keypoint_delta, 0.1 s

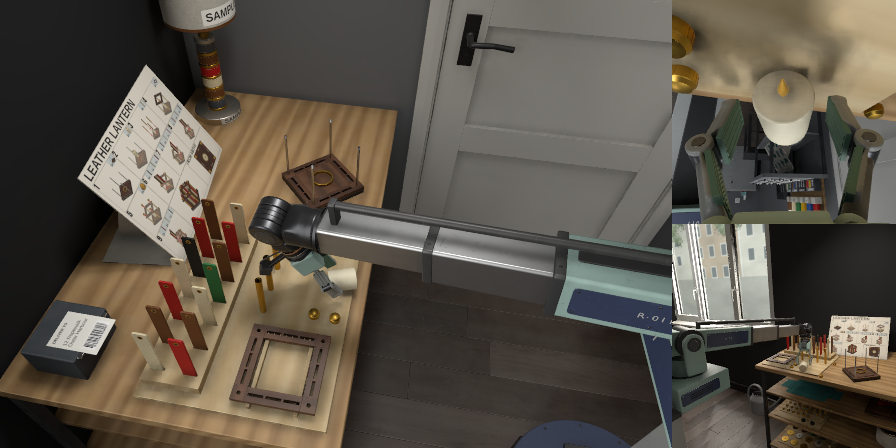R 1 869 640, 49 87 8, -17 0 99, 68. Base. Camera 917, 1 74 68, 100 -1 0

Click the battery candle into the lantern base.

R509518501501500502501499502 B500500500
